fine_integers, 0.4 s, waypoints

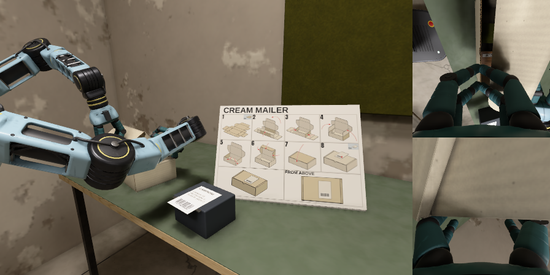R 594 -55 115, 0 91 -42, -53 36 77, 91, tips 19 -53 131, 19 54 131, -19 53 131, -19 -53 131. L 423 -33 157, 23 0 -97, 97 0 23, 0, tips 18 2 129, 19 -7 131, -19 -7 131, -19 2 128. Base. Camera 149 -837 374, 63 74 -26, 75 -66 -4
59372,-5532,11488,-6690,23258,14845,9077,1876,-5283,13135,1857,5414,13112,-1857,5303,13117,-1857,-5259,13123,42258,-3327,15659,21001,20997,2450,0,1819,198,12887,1857,-711,13069,-1857,-668,13124,-1857,211,12810,0,0,0

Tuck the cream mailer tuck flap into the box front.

59139,-5492,11349,-6796,23243,14771,8722,1922,-5115,13170,1857,5229,13138,-1857,5328,13113,-1857,-5280,13120,45497,-3306,15503,19425,19397,4977,0,1831,-1913,11500,1857,3001,10339,-1857,3025,10287,-1857,-2622,10547,-22,7,2
